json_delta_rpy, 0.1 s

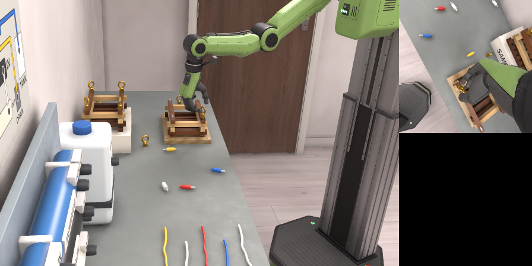R 607 -166 140, -59 -8 -81, 80 10 -59, 24, tips 15 27 124, 24 66 126, 6 66 125, -10 40 66. Base. Camera 1399 1189 784, -45 -78 -43, -87 48 5

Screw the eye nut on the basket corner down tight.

{"arm": {"position": {"x": -1.5, "y": 2.0, "z": -0.2}, "rotation": {"roll": 0.5, "pitch": 0.4, "yaw": 12.2}}}
